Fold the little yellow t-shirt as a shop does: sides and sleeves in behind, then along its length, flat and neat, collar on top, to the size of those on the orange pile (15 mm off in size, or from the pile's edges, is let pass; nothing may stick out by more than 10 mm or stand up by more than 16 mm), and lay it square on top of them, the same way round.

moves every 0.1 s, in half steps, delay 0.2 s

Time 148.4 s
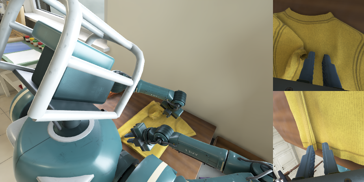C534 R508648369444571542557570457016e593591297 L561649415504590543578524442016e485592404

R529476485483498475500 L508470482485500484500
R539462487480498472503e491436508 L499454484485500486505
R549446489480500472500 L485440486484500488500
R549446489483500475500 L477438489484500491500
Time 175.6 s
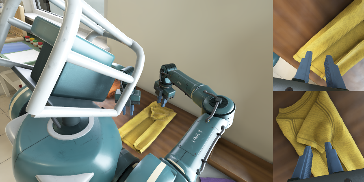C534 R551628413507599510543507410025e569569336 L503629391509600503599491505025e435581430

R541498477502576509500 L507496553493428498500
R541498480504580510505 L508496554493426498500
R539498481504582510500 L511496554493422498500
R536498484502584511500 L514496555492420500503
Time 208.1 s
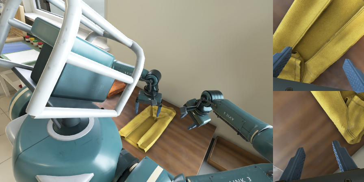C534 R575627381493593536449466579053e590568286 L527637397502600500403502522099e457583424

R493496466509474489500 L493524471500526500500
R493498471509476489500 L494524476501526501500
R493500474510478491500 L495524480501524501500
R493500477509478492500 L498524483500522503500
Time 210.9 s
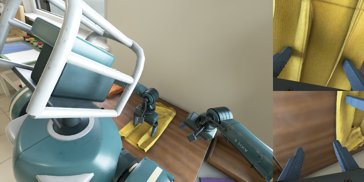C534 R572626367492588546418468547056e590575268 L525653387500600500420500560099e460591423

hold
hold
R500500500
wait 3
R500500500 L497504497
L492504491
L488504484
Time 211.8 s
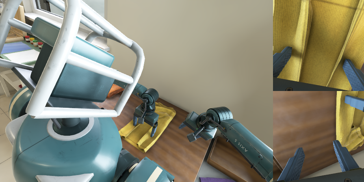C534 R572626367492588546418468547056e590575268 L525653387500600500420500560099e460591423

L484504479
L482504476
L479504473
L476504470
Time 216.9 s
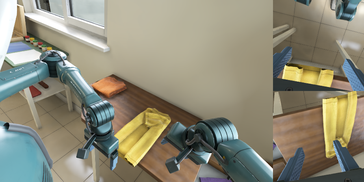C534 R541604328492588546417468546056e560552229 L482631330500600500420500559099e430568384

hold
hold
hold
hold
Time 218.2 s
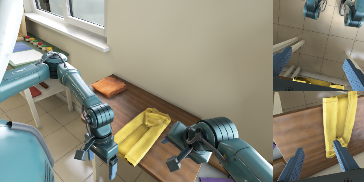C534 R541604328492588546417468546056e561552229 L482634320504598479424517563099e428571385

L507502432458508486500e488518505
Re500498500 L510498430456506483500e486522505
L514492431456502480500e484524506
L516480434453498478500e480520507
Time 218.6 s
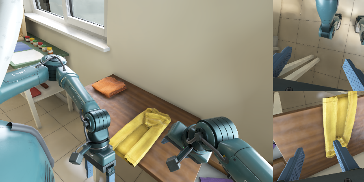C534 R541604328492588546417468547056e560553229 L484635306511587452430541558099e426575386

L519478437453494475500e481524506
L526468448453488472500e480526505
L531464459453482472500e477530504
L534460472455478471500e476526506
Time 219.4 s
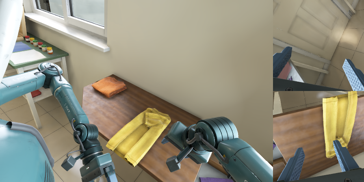C534 R541604328492588546417468546056e561552229 L496622290553532421450587502099e418585387

L541482558479448476500e476526500
L533490570483446481500e477524499
L524502581490442485500
L515512589494440490500
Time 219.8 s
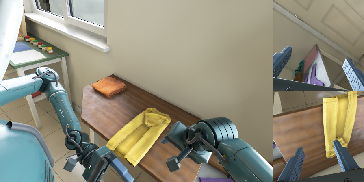C534 R541604328492588546417468546056e561552229 L504618301581509442470591472099e413590387

L505522595499440493500e476526497
L493532597501442499500e478522496
L483536598505442503500e480520496
L472542595509444508500e480520496
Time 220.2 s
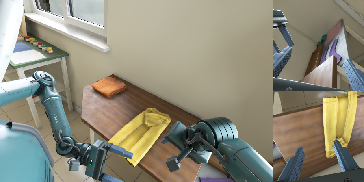C534 R541604328492588546417468546056e561552229 L505622320598504480489592462099e408595387

L461546591511446512500e480518496
L454544584512450513500e483516496
L449542575513454515500e483516496
L445540568513458518500e483514496
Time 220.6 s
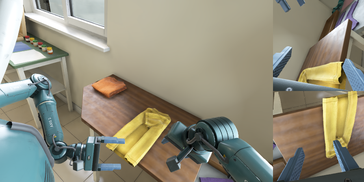C534 R541604328492588546417468546056e561552229 L497631339598511519496594466099e404599386

L444536558513464518500e486512496
L446530548513468518500e489510497
L451526541512472516500e489510497
L456522534510476515500e492508497
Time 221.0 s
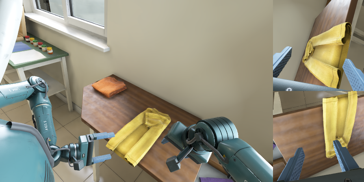C534 R541604328492588546417468546056e561552229 L486639352587520546491596474099e401601386

L463518528508480512500e493508498
L472512520505486509500e496504498
L481508512504490507500
L488504505
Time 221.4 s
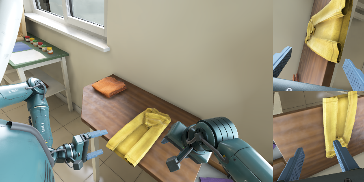C534 R541604328492588546417468546056e561552229 L478643357577524559486597478099e399603385

hold
L499500501
hold
hold
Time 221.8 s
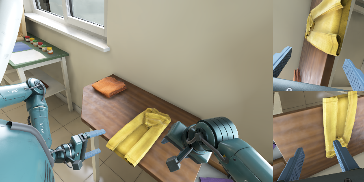C534 R541604328492588546417468546056e561552229 L476643358575525561485597479099e399603385

hold
hold
L503500500
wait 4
R497502503501500501500
R490504506503498503500
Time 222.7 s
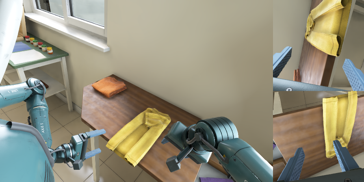C534 R541604328492588546417468546056e561552229 L477643358576525561485597479099e399603385

R478510512504494507500
R468514518508492512500
R459516523512492516500
R448518525514492519500e503508516
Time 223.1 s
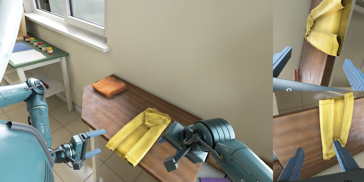C534 R537606331486586549418463542056e561553231 L477643358576525561485597479099e399603385

R439518528516490524500e505510517
R432518532518490527500e506514522
R427518533521492530500e507520523
R426514531522496531500e507522523
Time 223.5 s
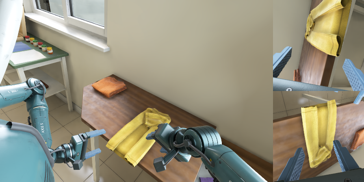C534 R525610337470577557422446532056e562555235 L477643358576525561485597479099e399603385

R424510533523498535500e509528525
R426506531525502540500e507530529
R432502529526506541500e506534527
R440500526525512540500
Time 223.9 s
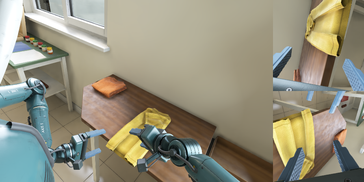C534 R510612344452556567438424520056e564560241 L477643358576525561485597479099e399603385

R450500526525518540500
R461500522523522538500e503548527
R475502517521528538500e500550524
R488506513516534536500e499550523
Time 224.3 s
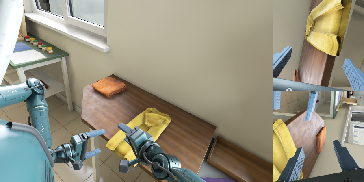C534 R499613350449529581463408510056e565569247 L477643358576525561485597479099e399603385

R500514508514538533500
R511520503510540529500
R519528497504542526500
R525534489500544521500
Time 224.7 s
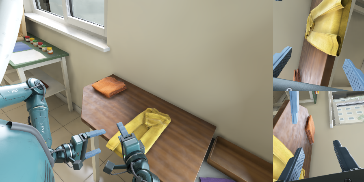C534 R498616351467510594488401506056e564580251 L477643358576525561485597479099e399603385

R528542480498544518500e489548515
R530544473495544515500e488546513
R530548468492542512500e487546509
R527548465488538508500e487544506
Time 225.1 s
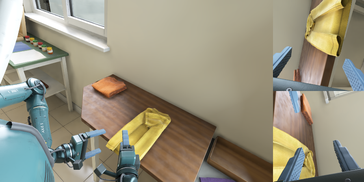C534 R503624347497508600504400508056e562590254 L477643358576525561485597479099e399603385

R525546462487536506500e487542504
R522542462486532505500e487536504
R519536461487528504500e489530499
R515532463489522502500e489524499
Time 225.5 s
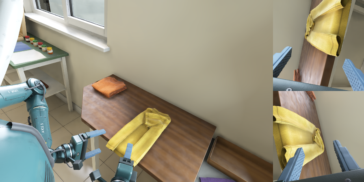C534 R508634339522517596512402515056e559598254 L477643358576525561485597479099e399603385

R512526468490518501500
R508520476492514500500
R504514483494510500500
R502508490497506500500
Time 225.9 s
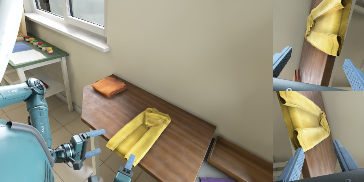C534 R511639333534524591515403520056e557603254 L477643358576525561485597479099e399603385

hold
hold
hold
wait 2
R501500501
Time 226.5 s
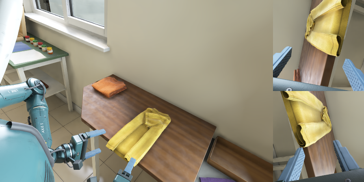C534 R511640331537525590516403521056e557604254 L477643358576525561485597479099e399603385

hold
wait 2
R497508503501502499500 L503508497503498500497
R494516505504504496500 L503514495506496497500e504528486
R491522505506504495500 L506520492507496496497e502538482
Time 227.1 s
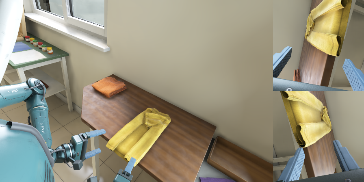C534 R511641332537525590515403520056e556605255 L477644358575525561485597480096e399604385

R491526505507504493500 L506522492507496496500e503540479
R491528508507506493500 L508522491509496495497e501544475
R492528512507506493500 L509522492510494494500e497546470
R495526515509506492500 L511522498510494494497e500542470
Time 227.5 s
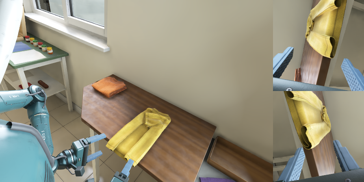C534 R509646333541518589511402515056e552611258 L478648356574519564488598485090e400612380

R499524517510506491500 L514522501510494494500e506536473
R502522517509506492500e477528510 L517520504510494494497
R505518520509506492500e477528499 L517516507510494494500
R509514522506506495500e483522499 L518512511509496495497
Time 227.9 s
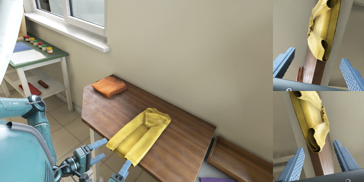C534 R509651337546509588506400508056e548617262 L481653356572510569494600492084e401620375

R511512525503504497500 L519510515
R513508526 L519506518501498499497
R514506525 L519504521
R514502522 L516502521500500500497
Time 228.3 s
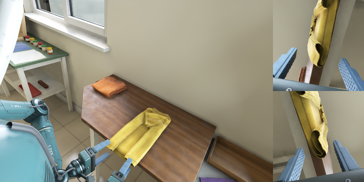C534 R511654342549505587503400504056e545620263 L485655359570505571497600496078e404621373

R514502519 L514502519
R508500512 L508500512499500501497
R504500504 L503500503
L500500500500500500497
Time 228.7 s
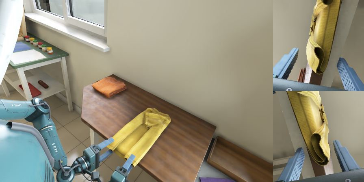C534 R514654345549506587503400504056e546619264 L488655363570505571497600496072e404620374

hold
L500500500500500500497
hold
L500500500500500500497
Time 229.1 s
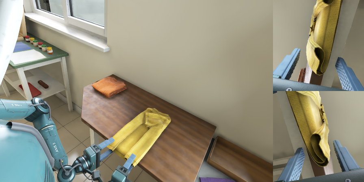C534 R514654346548506587503400505056e546619264 L488655363570505571497600496066e404620374

hold
R500500500501500499497 L500500500500500500497
L499498499
R497498500500498500497 L500496497499500499497
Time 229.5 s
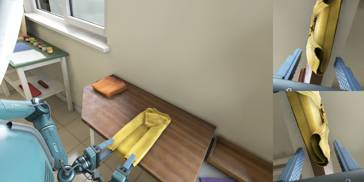C534 R514654346548505587503400504053e546619264 L488655363570505571497600496060e404620374

R497496500 L499496499
R499496499500500500497 L500496500501500499497
R499496499 L500494500
R499496499500500500497 L501494499500500500497
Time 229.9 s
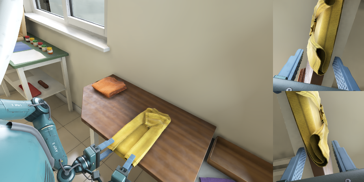C534 R514653345548505588503400504047e546618263 L488654363570505571497600496054e404620374

R500496500 L499494499
R500496500500500500497 L499494499500500500497
R500496500 L499494499
R499496499500500500497 L500496500500500500497
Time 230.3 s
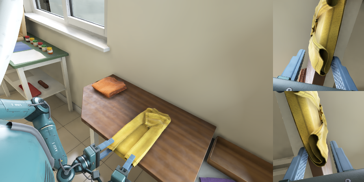C534 R514653345548505588503400504041e546618263 L488653362570505571497600496048e404620374

hold
R500500500500500500497 L500498500500500500497
hold
R501500499500500500497 L500500500500500500497
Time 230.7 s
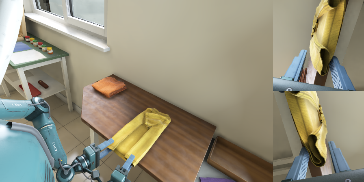C534 R513652345548505588503400504035e546618263 L488653362570505571497600496042e404619375

hold
R500500500500500500497 L499500501500500500497
hold
R500500500500500500497 L500500500500500500497
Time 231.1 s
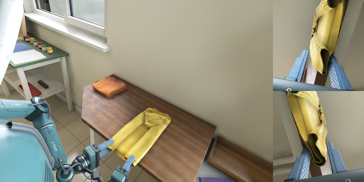C534 R514652345548505588503400504029e546618263 L487653362570505571497600496036e404619375

R500500500
R500500500500500500497 L500500500500500500497
L500500500
R500500500500500500497 L500500500500500500497
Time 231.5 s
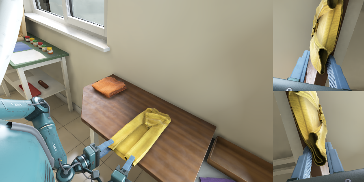C534 R514652345548505588503400504023e546618263 L487652362570505571497600496030e404619375

hold
R500500500500500500497 L500500500500500500497
hold
R500500500500500500497 L500500500500500500497
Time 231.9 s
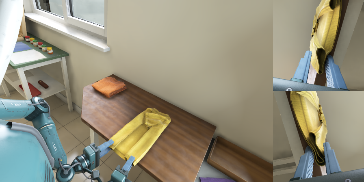C534 R513652345548505588503400504017e546618263 L487652362570505571497600496024e404619375

hold
R500500500500500500497 L500500500500500500497
hold
R500500500500500500497 L500500500500500500497
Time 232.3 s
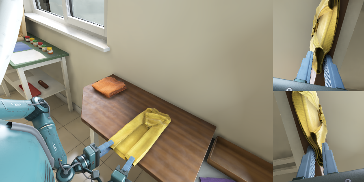C534 R513652345548505588503400504011e546618263 L487652362570505571497600496018e404619375

hold
R500500500500500500497 L500500500500500500497
hold
L500500500500500500497
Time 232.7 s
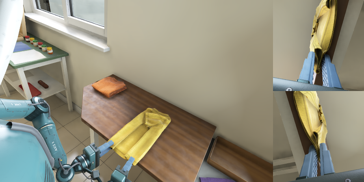C534 R513652345548505588503400504004e546618263 L487652362570505571497600496013e404619375

hold
L500500500500500500497
R500500500500500500507
hold
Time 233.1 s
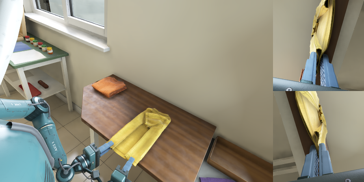C534 R513652345548505588503400504004e546618263 L487652362570505571497600496005e404619375

hold
L500500500500500500497
hold
hold
L500500500500500500507
